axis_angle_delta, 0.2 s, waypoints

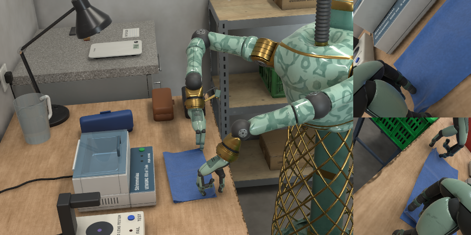R 349 -250 23, -8 -7 -99, 75 66 -11, 21, tips 13 16 104, 13 63 105, 5 37 62. L 523 -71 15, 0 9 -100, -78 62 6, 21, tips 13 -16 105, 13 -62 105, 5 -37 62. Camera 1432 664 867, -65 -60 -47, -66 75 -6

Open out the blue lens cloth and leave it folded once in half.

right position: -0.3 -0.4 -0.4; rotation: 0.61 -0.56 -0.56 0.1; gripper: 2.1; thumb: 0.0 0.0 0.0; index: 0.0 0.0 0.0; middle: 0.0 0.0 0.0
left position: 0.0 0.0 0.0; rotation: 0.57 0.81 -0.14 0.1; gripper: 2.1; thumb: 0.0 0.0 0.0; index: 0.0 0.0 0.0; middle: 0.0 0.0 0.0
